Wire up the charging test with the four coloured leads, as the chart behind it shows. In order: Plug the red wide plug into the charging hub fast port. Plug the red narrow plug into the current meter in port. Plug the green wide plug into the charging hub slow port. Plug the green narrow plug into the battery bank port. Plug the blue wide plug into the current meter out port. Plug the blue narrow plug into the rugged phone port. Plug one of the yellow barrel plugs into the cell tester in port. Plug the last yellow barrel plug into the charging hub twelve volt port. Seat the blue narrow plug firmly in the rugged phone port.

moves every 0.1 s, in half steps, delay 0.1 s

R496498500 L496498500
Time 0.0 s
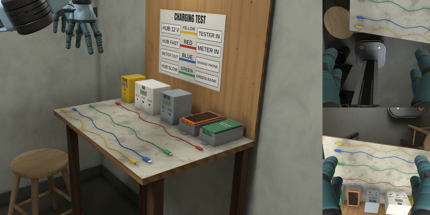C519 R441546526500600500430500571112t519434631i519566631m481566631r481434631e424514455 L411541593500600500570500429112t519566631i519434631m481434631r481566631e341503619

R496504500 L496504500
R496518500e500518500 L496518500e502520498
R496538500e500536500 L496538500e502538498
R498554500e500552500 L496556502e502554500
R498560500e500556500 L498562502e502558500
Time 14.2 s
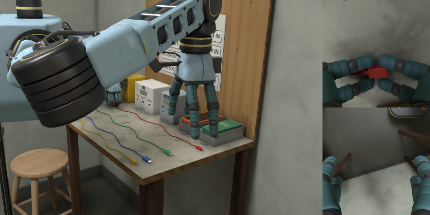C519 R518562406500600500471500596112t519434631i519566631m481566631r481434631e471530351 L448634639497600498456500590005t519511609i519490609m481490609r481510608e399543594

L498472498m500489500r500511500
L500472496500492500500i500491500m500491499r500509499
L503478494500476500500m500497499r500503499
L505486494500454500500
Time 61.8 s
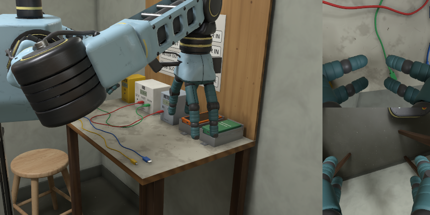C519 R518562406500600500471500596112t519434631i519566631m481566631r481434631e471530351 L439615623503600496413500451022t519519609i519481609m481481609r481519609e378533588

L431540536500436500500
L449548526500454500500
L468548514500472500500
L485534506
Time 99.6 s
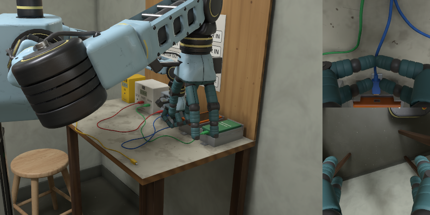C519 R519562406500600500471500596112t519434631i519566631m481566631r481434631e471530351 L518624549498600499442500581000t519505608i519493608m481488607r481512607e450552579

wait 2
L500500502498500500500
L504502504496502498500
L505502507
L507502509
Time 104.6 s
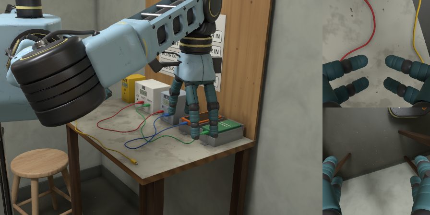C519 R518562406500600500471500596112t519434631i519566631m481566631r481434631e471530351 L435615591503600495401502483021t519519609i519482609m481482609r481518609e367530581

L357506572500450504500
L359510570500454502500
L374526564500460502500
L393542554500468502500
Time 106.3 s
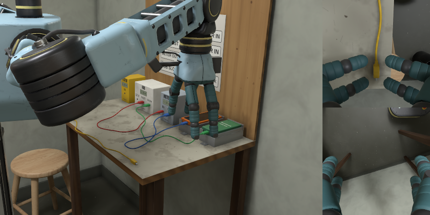C519 R518562406500600500471500596112t519434631i519566631m481566631r481434631e471529351 L400626609503600495417500445021t519519609i519482609m481482609r481518609e354527567

L500500498
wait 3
L500510498502500500500
L500522496e503512506
L500534496502498500500e503516508
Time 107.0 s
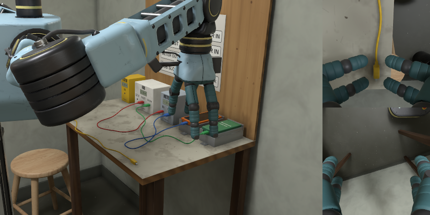C519 R518562406500600500471500596112t519434631i519566631m481566631r481434631e471529351 L400626609503600495417500445021t519519609i519482609m481482609r481518609e354527568

L500540498
L500538500
L498534500
L498524500
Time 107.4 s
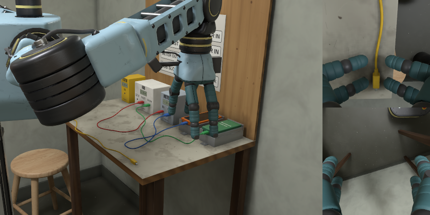C519 R518562406500600500471500596112t519434631i519566631m481566631r481434631e471529351 L400632608503600496417500444021t519519609i519482609m481482609r481518609e355530570

L500516498t500495500i500505500m500505500r500495500
L498514498m500504501r500496501
Lt500495500i500505500
Lt500495501i500505501m500503502r500497502
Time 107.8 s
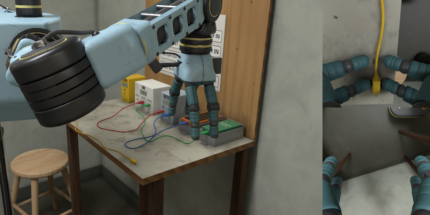C519 R518562406500600500471500596112t519434631i519566631m481566631r481434631e471529351 L400634608503600497417500444014t519515609i519485609m481485607r481515607e356530571

Lt500496501i500504501m500503502r500497502
Lt500496501i500504501m500503502
Lt500496501i500504501m500498502r500502502
Lt500495501i500505501
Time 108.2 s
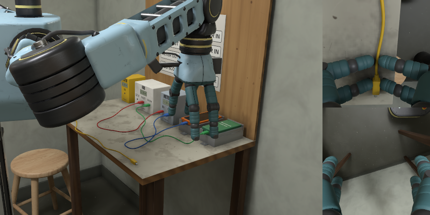C519 R518562406500600500471500596112t519434631i519566631m481566631r481434631e471529351 L400634608503600497417500444004t519510609i519490609m481488607r481512607e356530571

Lt500495500i500505500
Lt500495500
Lt500499500i500501500m500499502r500501502
Lt500495496i500508494m500507497r500493497
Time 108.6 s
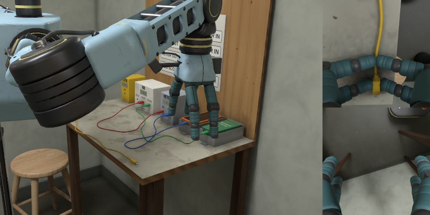C519 R518562406500600500471500596112t519434631i519566631m481566631r481434631e471529351 L400634608503600496417500444000t519506609i519492609m481488607r481513607e356530571

Lt500491491i500515487m500514490r500486490
Lt500487488i500519481m500518485r500482485
L498506502t500488489i500519482m500517486r500483486
L498492500i500518484m500516488r500484488
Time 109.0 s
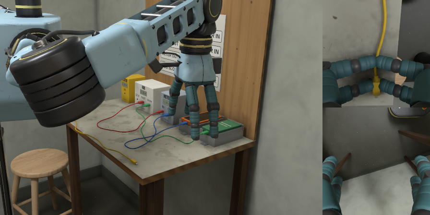C519 R518562406500600500471500596112t519434631i519566631m481566631r481434631e471529351 L400635608503600496417500444000t519505607i519494607m481490606r481510606e356530571

L500472502500502500500
L506438505500510498500t500489490m500516487
L515410512500522498500r500484487
L535410526500542500500r500484486e498490496
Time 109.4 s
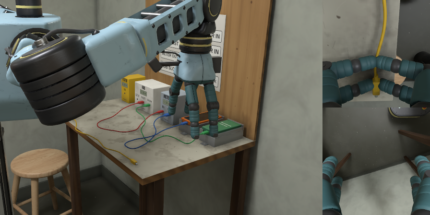C519 R518561407500600500471500596112t519434631i519566631m481566631r481434631e471529351 L400631609503600496416500445000t519505607i519494607m481490606r481510606e355529569

L556426541500558500500
L568458552500570500500
L572482557502574500500
L572498557502576500500
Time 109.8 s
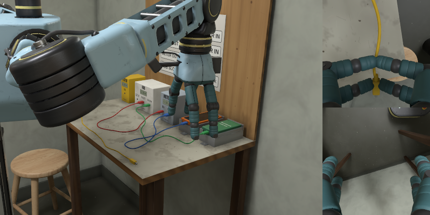C519 R518562406500600500471500596112t519434631i519566631m481566631r481434631e471529351 L407618614502600496404501471000t519505607i519494607m481490606r481510606e356528571

L568504554502576500500
L567506550502576500500
L565508550502574498500
L567508550502574498500
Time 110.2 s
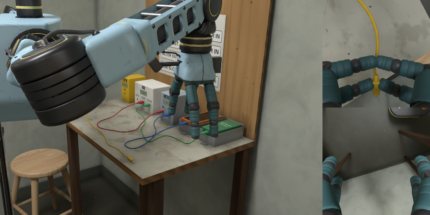C519 R518562406500600500471500596112t519434631i519566631m481566631r481434631e471529351 L419619623500600496401500514000t519505607i519494607m481490606r481510606e366532581

L568510552504574498500
L572512555504576500500
L576512557504574500500
L582514560502568500500
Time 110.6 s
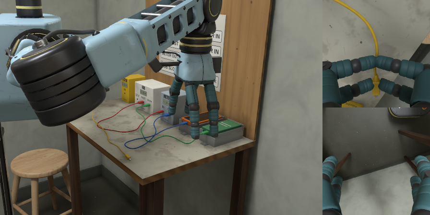C519 R518562406500600500471500596112t519434631i519566631m481566631r481434631e471529351 L430621632499600497415501553000t519505607i519494607m481490606r481510606e378535588

L583516562502558498500
L572514553502540498500
L556510541
L532506522
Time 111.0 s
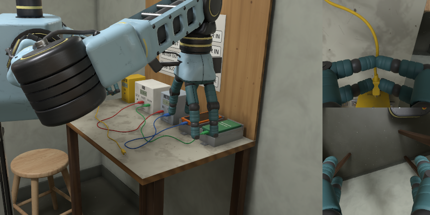C519 R518562406500600500471500596112t519434631i519566631m481566631r481434631e471530351 L444623642498600497439501579000t519505607i519494607m481490606r481510606e394540594

L513502510
hold
hold
L498498500502500500500
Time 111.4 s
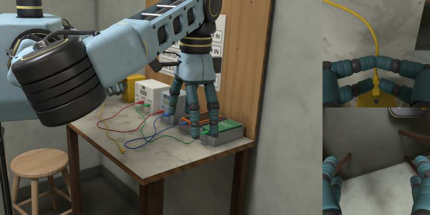C519 R518562406500600500471500596112t519434631i519566631m481566631r481434631e471530351 L448624645498600498442500581000t519505607i519494607m481490606r481510606e399542594

hold
hold
hold
hold
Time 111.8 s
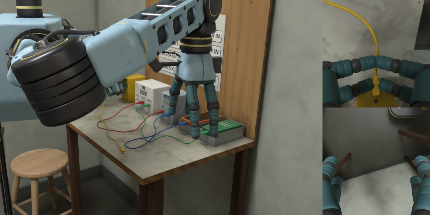C519 R518562406500600500471500596112t519434631i519566631m481566631r481434631e471530351 L448624645498600499442500581000t519505607i519494607m481490606r481510606e399542594

hold
L498498498
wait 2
L504502502
L509504505498498500500
L513504508
L515502508
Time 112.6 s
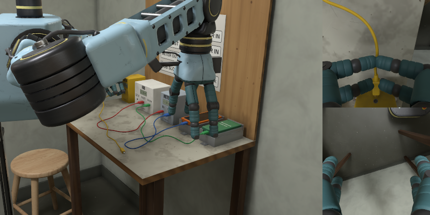C519 R518562406500600500471500596112t519434631i519566631m481566631r481434631e471530351 L449625646498600498441500581000t519505607i519494607m481490606r481510606e400542595

L515500510
L515500508
L515500510
L519500510
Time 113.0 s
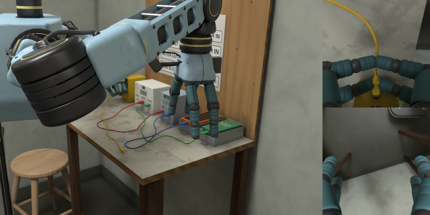C519 R518562406500600500471500596112t519434631i519566631m481566631r481434631e471530351 L452625647498600498441501581000t519505607i519494607m481490606r481510606e405543595

L519500510
L519500510
hold
hold
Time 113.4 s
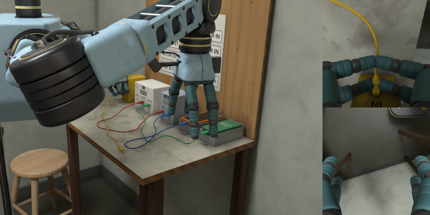C519 R518562406500600500471500596112t519434631i519566631m481566631r481434631e471529351 L453625649498600498441500580000t519505607i519494607m481490606r481510606e408544595

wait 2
L510500503
hold
L508500501
L502500498
L500500496
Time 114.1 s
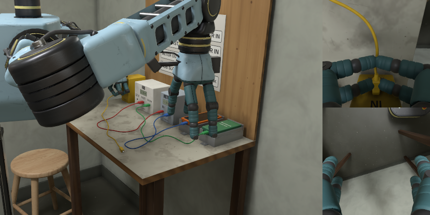C519 R518561406500600500471500596112t519434631i519566631m481566631r481434631e471529351 L453625649498600498441500581000t519505607i519494607m481490606r481510606e409545595

L500500496
L500500496t500491492i500515486m500514488r500486488
Lt500499497i500505494m500506495r500494495
L497490494t500510501i500492500m500496501r500504501
